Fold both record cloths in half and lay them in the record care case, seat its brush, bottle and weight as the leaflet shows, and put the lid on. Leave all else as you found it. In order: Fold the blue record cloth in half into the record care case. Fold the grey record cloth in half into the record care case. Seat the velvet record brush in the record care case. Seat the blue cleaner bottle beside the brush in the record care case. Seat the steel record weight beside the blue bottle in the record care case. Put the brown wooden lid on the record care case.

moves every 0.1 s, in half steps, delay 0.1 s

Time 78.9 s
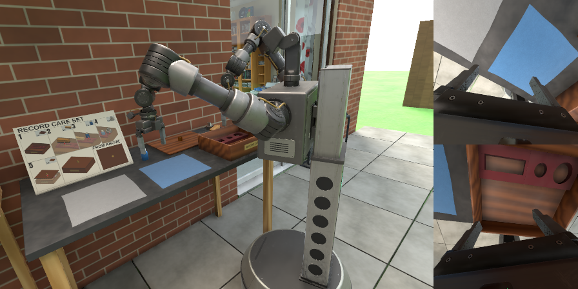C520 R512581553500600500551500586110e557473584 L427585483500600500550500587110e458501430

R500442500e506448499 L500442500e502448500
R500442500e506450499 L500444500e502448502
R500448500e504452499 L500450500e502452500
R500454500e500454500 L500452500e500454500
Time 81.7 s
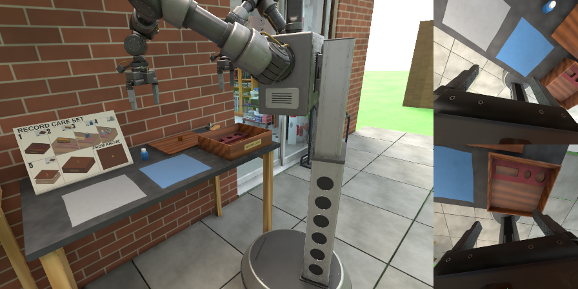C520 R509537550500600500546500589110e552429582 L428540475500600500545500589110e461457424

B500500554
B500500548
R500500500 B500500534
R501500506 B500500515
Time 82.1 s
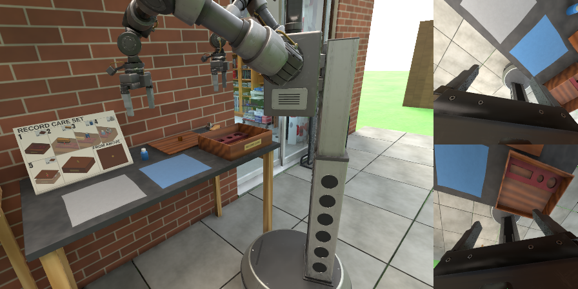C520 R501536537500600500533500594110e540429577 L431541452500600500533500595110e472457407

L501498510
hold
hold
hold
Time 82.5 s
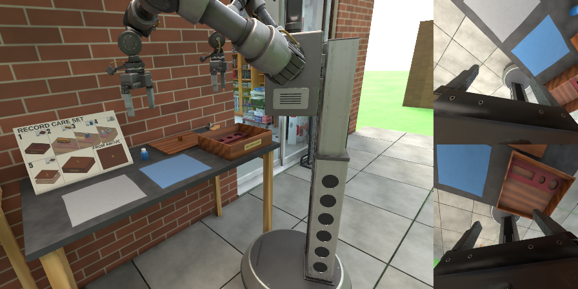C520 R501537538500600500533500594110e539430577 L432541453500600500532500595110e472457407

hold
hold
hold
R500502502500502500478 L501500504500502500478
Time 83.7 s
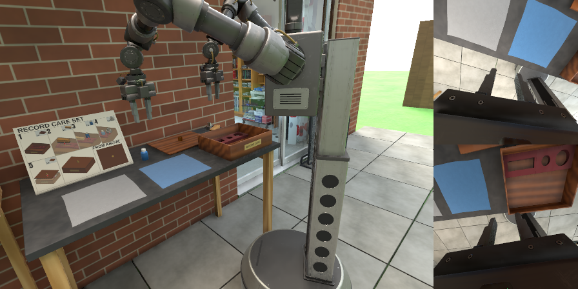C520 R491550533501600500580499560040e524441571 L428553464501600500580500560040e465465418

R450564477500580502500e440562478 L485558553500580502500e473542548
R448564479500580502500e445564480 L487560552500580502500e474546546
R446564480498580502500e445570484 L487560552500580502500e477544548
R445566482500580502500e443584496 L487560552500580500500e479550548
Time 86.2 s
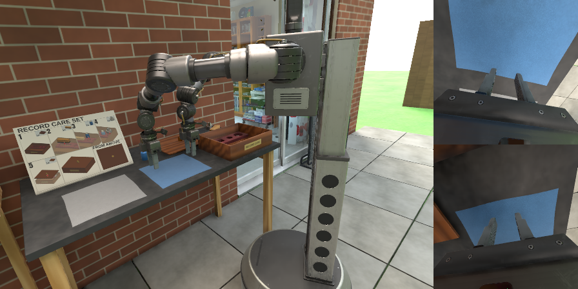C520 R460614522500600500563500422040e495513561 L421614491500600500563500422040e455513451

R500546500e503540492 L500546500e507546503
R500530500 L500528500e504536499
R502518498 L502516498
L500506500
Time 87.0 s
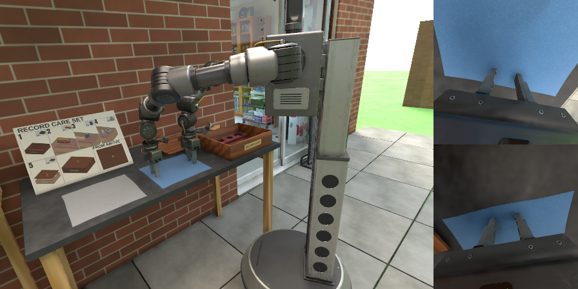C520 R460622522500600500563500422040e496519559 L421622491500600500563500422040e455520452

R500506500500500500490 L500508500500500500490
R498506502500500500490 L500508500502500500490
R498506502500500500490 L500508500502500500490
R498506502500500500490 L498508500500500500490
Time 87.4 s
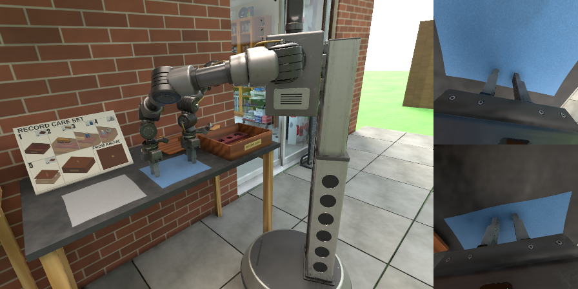C520 R461622522500600500563500422030e496519559 L421622491500600500563500422022e455520451

L498508502500500500490
L496508503500500500491
R498506502500500500490 L498508502500500500494
R498506502500500500490
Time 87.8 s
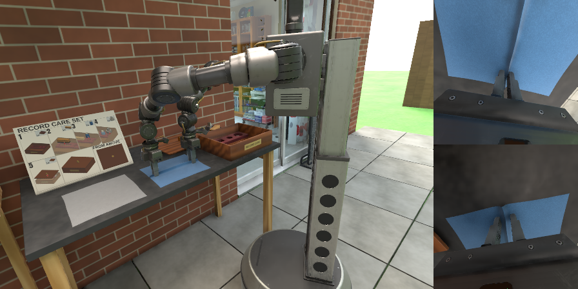C520 R461622522500600500563500422021e496519559 L421622491500600500563500422003e455520452

R498506502500500500490 L500508500500500500495
R498506502500500500494
R498506502500500500495
hold
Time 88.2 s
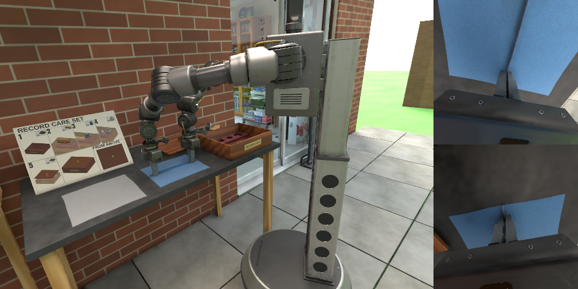C520 R460622522500600500563500422002e496519559 L421622491499600500563500422002e455520452

hold
R498494502 L500494500
R498476502 L500478500
R498446502 L498448500
R502420500 L500420502
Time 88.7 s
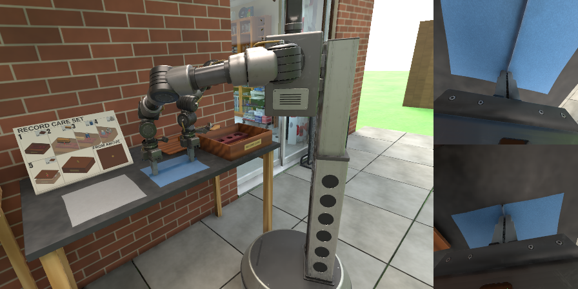C520 R460618522500600500563500422002e495516561 L421619491500600500563500422002e455517450

R504396499 L502394500
R502380500 L502380500
R500374502 L502374500
R500374500 L500374500500500498500e506408485
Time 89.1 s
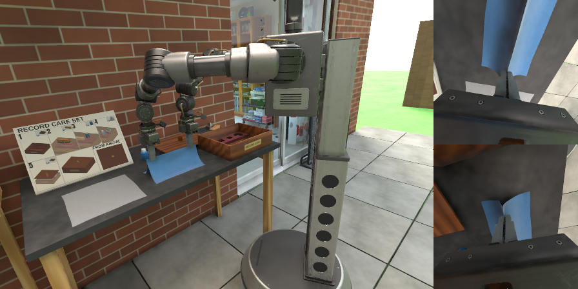C520 R460596522499600500563500422002e496500565 L421597491499600500563501422002e454502445

R503378504 L502376500
R505382507500498498500 L508380503500498498500
R511400521500490498500 L524398509500492498500
R519422536500482498500 L539422515500484498500e513438494
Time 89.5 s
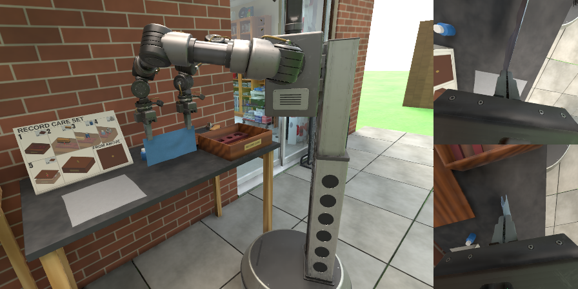C520 R461574524499600500564500424002e499484569 L423574492500600501564501424002e456486443

R528452556502474498500 L560452524500474498500e512452496
R535474574500466498500 L578474533500466498500e510462501
R541492585500460500500 L595492539500460498500e507480505
R541498589500458500500 L601496542500458500500e506486511
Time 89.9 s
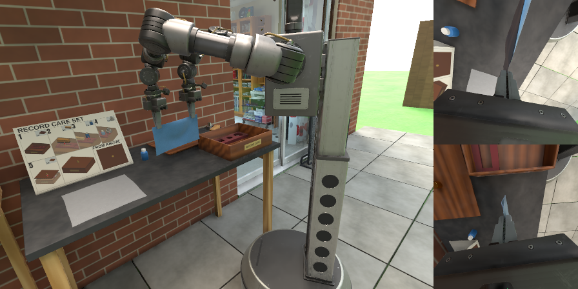C520 R467567536500600500579500439002e504477582 L436567497500600500579500438002e458479443

R540500579500462500500 L597500540500460500500
R532500566500466498500 L582500535500466500500e505492523
R523500547500476498500 L560500526500474498500e509482523
R515502532502484498500 L541500516500482498500e509484519
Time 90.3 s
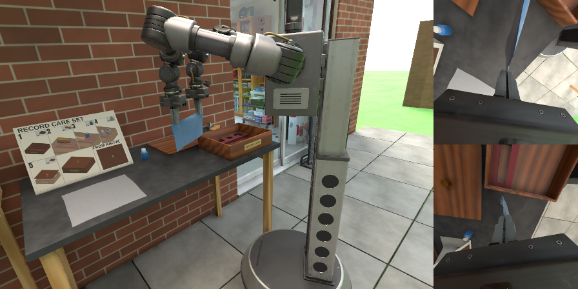C520 R474567550500600500591500458002e509475595 L453567505500600500591501458002e459476447

R508500515502492500500 L522500509
hold
hold
hold
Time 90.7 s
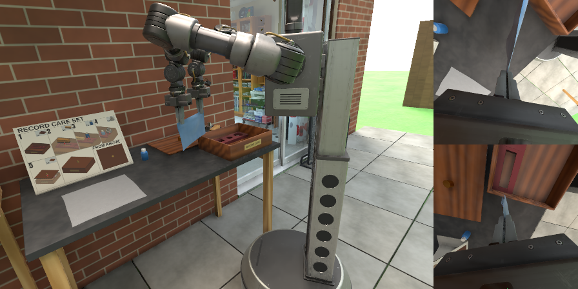C520 R475567552500600500592500462002e510474596 L455567506500600500592500462002e460476448

hold
R500500500
B497500494
B493500484
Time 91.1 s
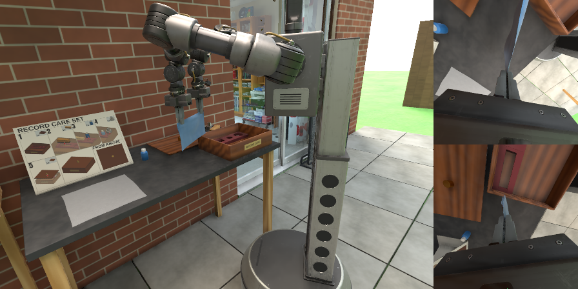C520 R475567552500600500592500461002e511474596 L456567506500600500592500461002e460476449

B487500471
R507498503 B482501460
L507498503 B477501449
B473501440
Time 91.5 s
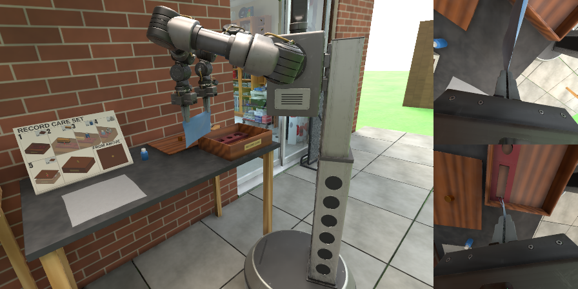C520 R489567561501600500587500451002e529474601 L465568518501600500587500451002e462476460

R502498502 L502498502 B469502433
B466502426
R504498499 B465502424
B464503421
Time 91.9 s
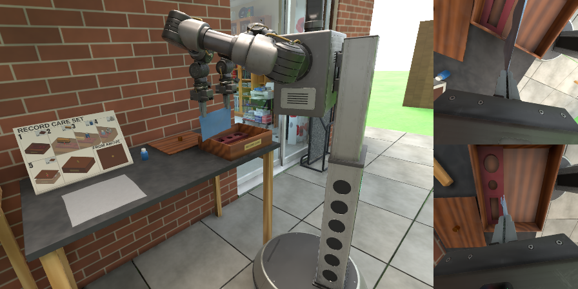C520 R519567574501600500575500434002e567474605 L486567537501600500575500434002e472476481

L502500500 B464503420
R500500500 B464503422
B465503425
B467502430
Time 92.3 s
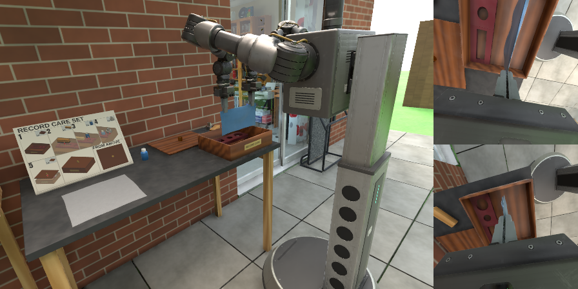C520 R554567581500600500558500418002e608474600 L514568553500600500558500419002e487476502

B470502437
B474502445
L496500499 B478501453
R496500501 B483501465
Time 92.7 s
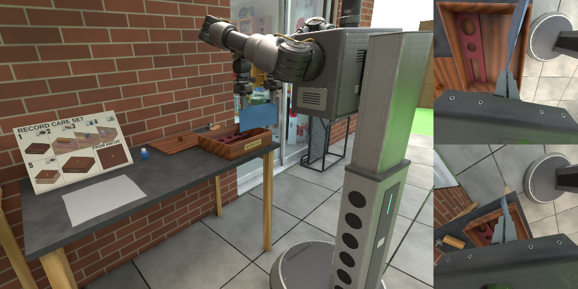C520 R580567580500600500544500410002e636474590 L535567559500600500544500410002e500476513

L496500499 B489501475
L496502499 B495501487
R494502501 L494502499 B499500502
B500500519
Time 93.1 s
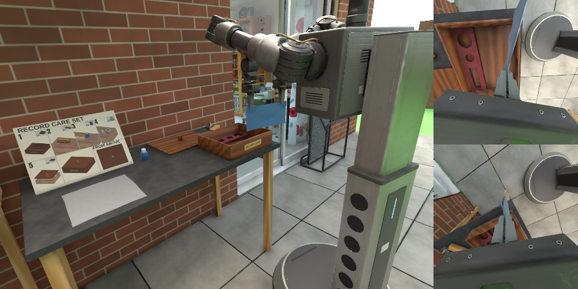C520 R587567579500600500540500408002e643474586 L541567559500600500540500408002e504476515

B500500538
R497498496 L495500497 B500500553
B500500560
R497498496 B500500560
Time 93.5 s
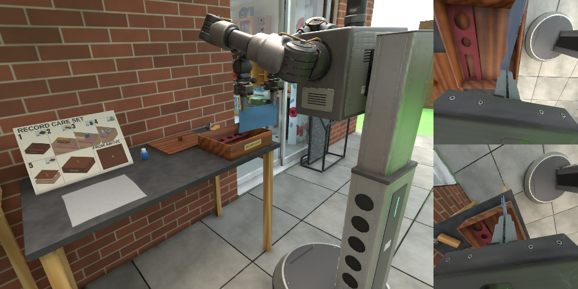C520 R570567573500600500552500415002e624474588 L527567547500600500552500415002e496476498

L500500498 B500500553
B500500538
L504498501 B500500519
L505498503
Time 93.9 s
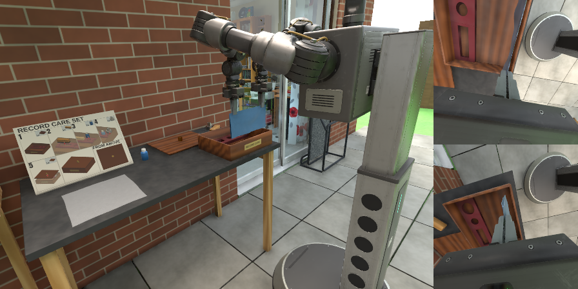C520 R556567565501600500562500421002e609474587 L517568534501600500562500421002e492476483

R507500503 L505498505
hold
hold
hold
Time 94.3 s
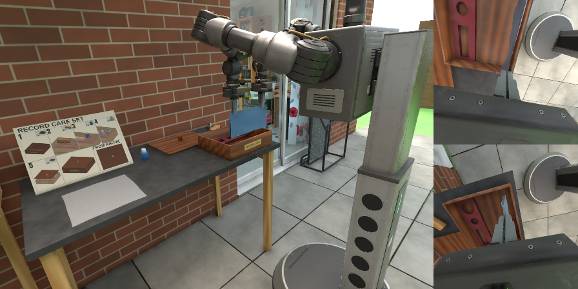C520 R557567566500600500561500421002e609474587 L518567535500600500561500421002e493476483

hold
hold
R501516494 L503516493
R502538486500498500500 L504538483500498500500
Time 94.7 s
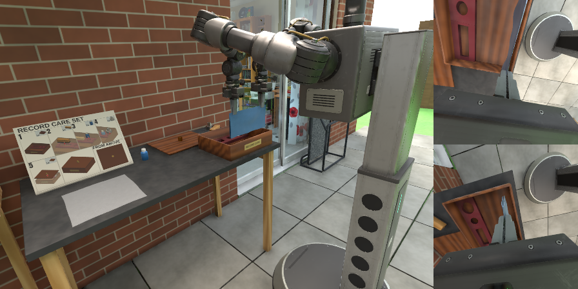C520 R557568566500600500561500421002e609475587 L518568535500600500561500421002e492476483

R501566478500496500500 L502566473500496500500
R499584478500496500500 L500584474500496500500
R496590488 L498590484
R492584503 L494584501
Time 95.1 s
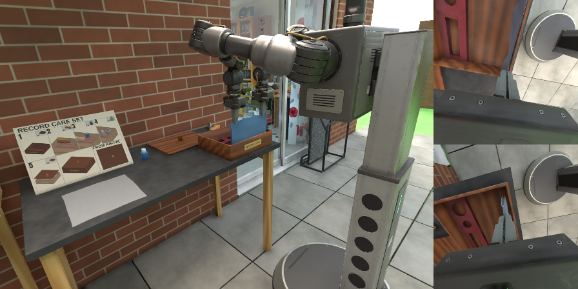C520 R557583562501600500563500422002e605485587 L518583530501600500563500422002e489487484

R483570521 L483568521e503546518
R475556534 L473556534e509536521
R466548541 L466548543
R464548544 L466548541
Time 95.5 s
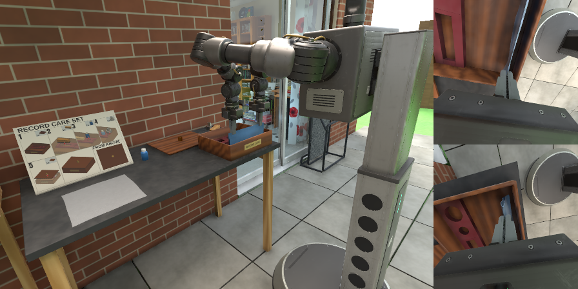C520 R552595567501600500563499422002e601494587 L513595536501600499563499422002e490495488

R464550544 L464550544502498502500
R466552543 L466552541
R468552541 L468552541
R470552541 L468550541
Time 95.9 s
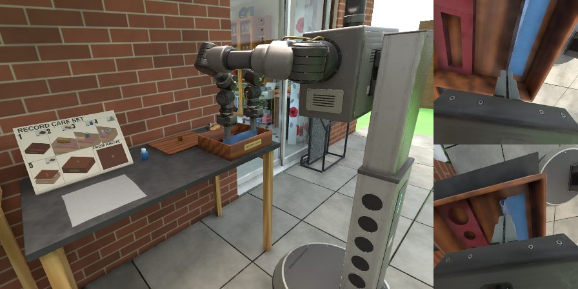C520 R545605576501600500563499422002e597503584 L506605544500600500564500423002e494504493

R469548539 L467548539
R469546537 L469548537
R471544535 L471542537
R472540532 L475538534
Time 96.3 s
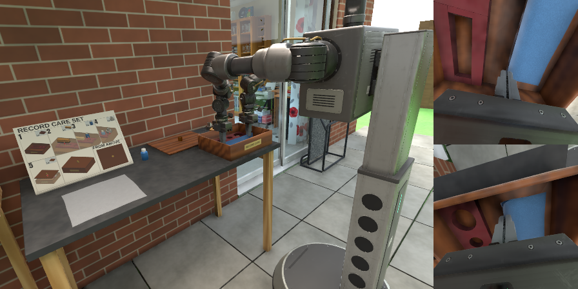C520 R539614583501600500563499422002e592511579 L500614552500600500564500423002e500512498

R478530528 L480530527
R484520518e489534483 L484522518
R493510509e497520492
L496504503
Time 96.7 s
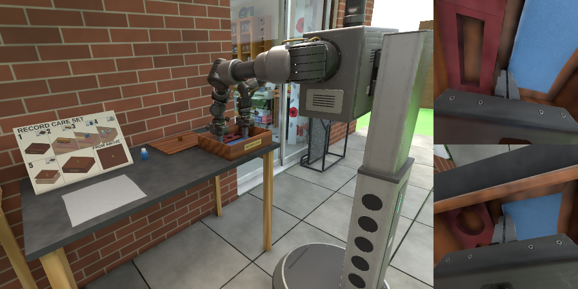C520 R536619587501600500563499422002e589518576 L497619556500600500564500423002e504518502

L500500500
hold
R500500500
hold
R500500500500500502516 L500500500500500500516
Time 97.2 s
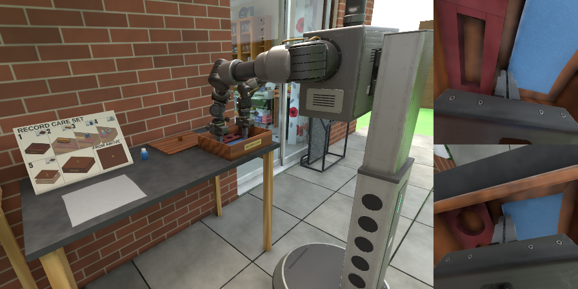C520 R536619587500600500563500422002e589518576 L497619556500600500564500423002e505518502

hold
hold
hold
hold
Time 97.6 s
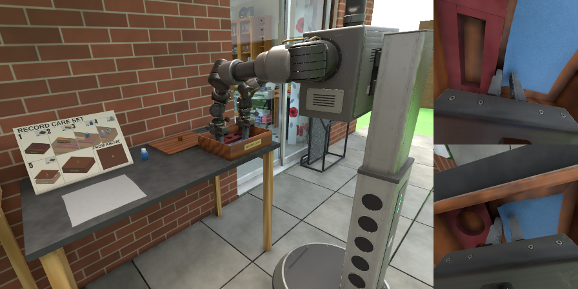C520 R536619587500600500563500422018e589518576 L497619556500600500564500423018e505518502

hold
R500496500 L500494500
R500484500 L500484500
R500468500 L500466500
R500444500 L500444498
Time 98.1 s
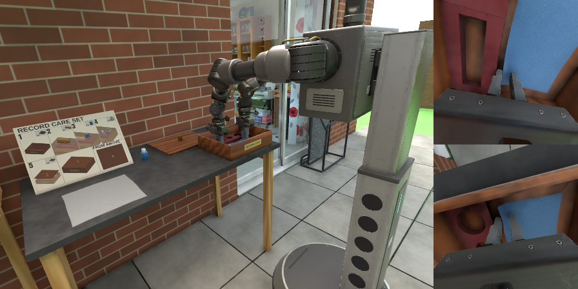C520 R536616587500600500563500422018e590516577 L497616556500600500564500423018e504515501

R500422500 L500420500
R502402500 L500402500
R502396498 L502396500
R502402500 L502402498
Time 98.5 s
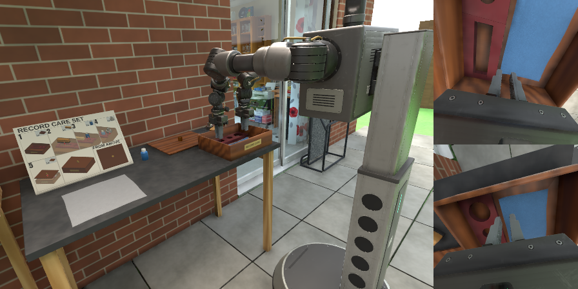C520 R536599587499600501563501422018e592503580 L497599556500600501564501423018e500503499

R500420500 L502420498
R500446500 L500446498
R500468500 L500468500498500500500
R500486500 L500486500
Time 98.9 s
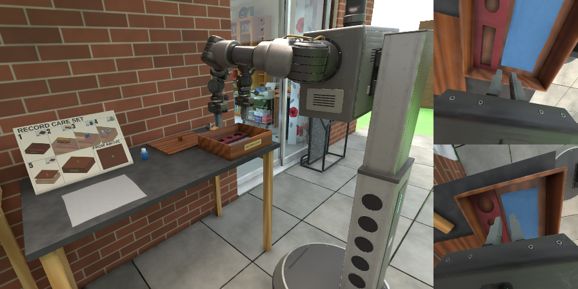C520 R536587587500600500563501422018e594495581 L497587555500600500564501423018e500495497

hold
hold
hold
B500500501
L500500500 B500500506
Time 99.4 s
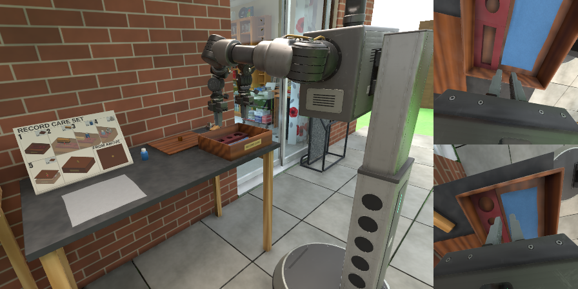C520 R536586587500600500563500422018e594494580 L497586555500600500564500423018e500495498

B500500514
B500500524
R497500496 L497500496 B500500532
B500500539
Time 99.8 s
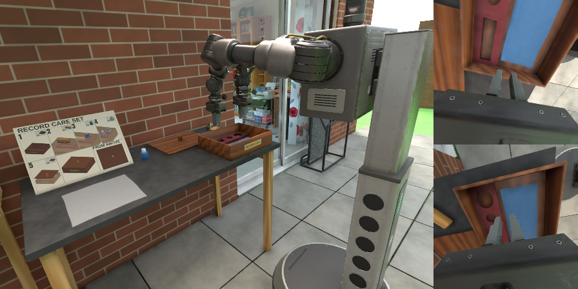C520 R530587583500600500567500426018e586494578 L493586549499600500567500426018e498495490

R497500496500498500500 B500500547
L500500498 B500500553
B500500560
B500500566
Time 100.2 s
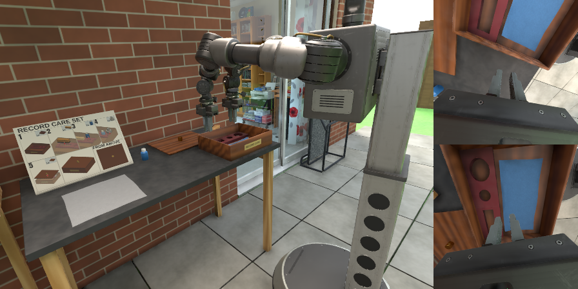C520 R513587568500600500577500436018e568494571 L481587530500600500577500436018e494495470

R498498498 L499498496 B500500571
R497498496 B500500575
L500498498 B500500580
B500500582
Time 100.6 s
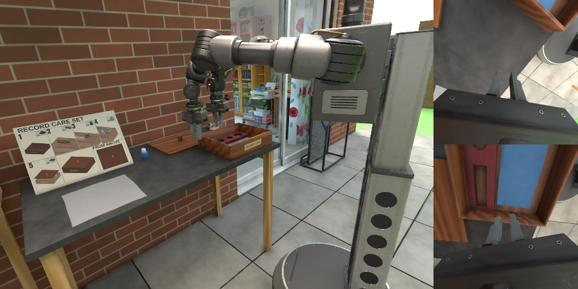C520 R492587542500600500589500454018e544494556 L469586497500600500589500454018e494495441

B500500583
B500500584
B500500586
B500500585
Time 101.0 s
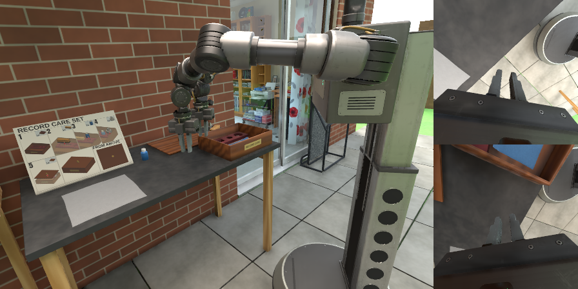C520 R475587507500600500597500478018e523494534 L463587458500600500597500477018e502495410

B500500584
B500500581
B500500577
B500500574
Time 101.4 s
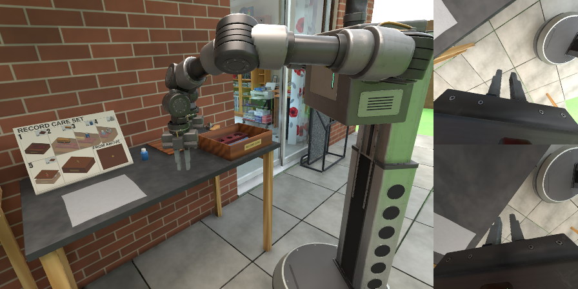C520 R467587470500600500600500502018e507494508 L468587420500600500600500501018e517495383

B500500568
B500500563
R500500502 B500500557
B500500551
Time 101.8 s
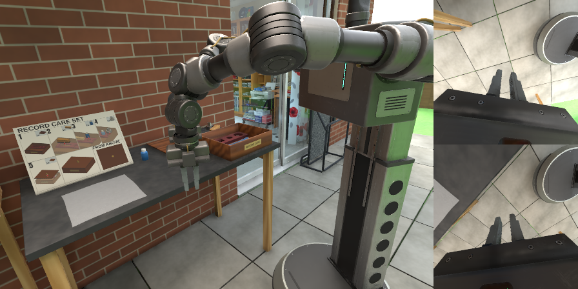C520 R468587439500600500598500521018e500494485 L478586390500600500598500521018e533495364

L500500502 B500500542
R501500504 B500500534
L499500504 B500500527
B500500519
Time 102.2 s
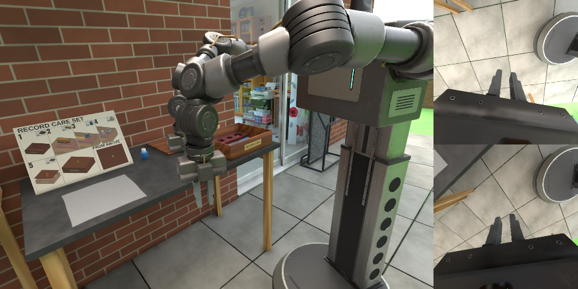C520 R471587421500600500594500533018e497494472 L487587373500600500595500533018e543495355

B500500510
R498498502 L498500502 B502500502
B507500495
R498500502 B515500490
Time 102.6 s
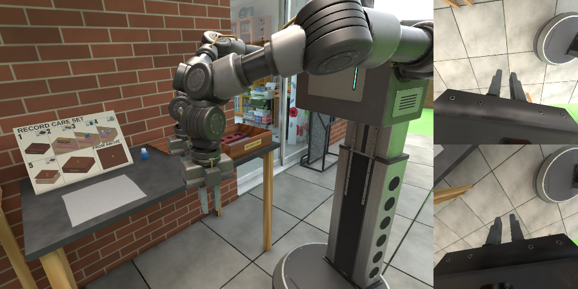C520 R472586417500600500594500535018e496494470 L489586370500600500594500535018e544495354

B524500484
B532500480
R494504501 B540499475
R496502503500502500500 L496500501 B546499470
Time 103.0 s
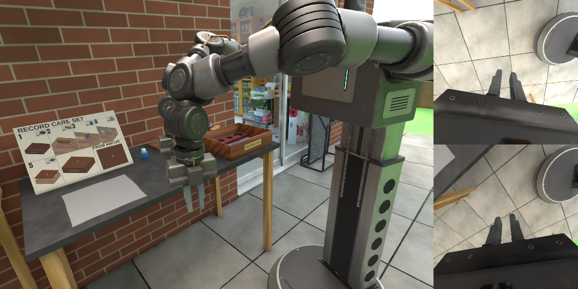C520 R460586420500600500595501531018e485494472 L475586372500600500595500531018e526495354

B552499467
B557498465
L500500502 B562498461
B565498461
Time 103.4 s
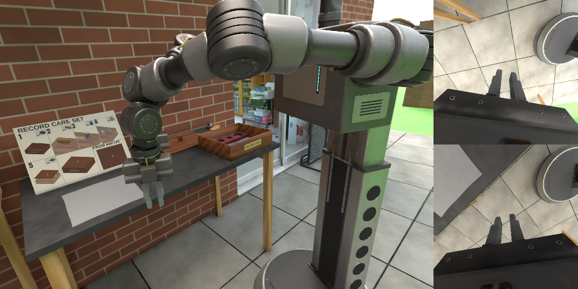C520 R436586430499600500598501520018e465494479 L446586380500600500598500521018e493495357

B567498460
B569497457
B567497459
B566497461
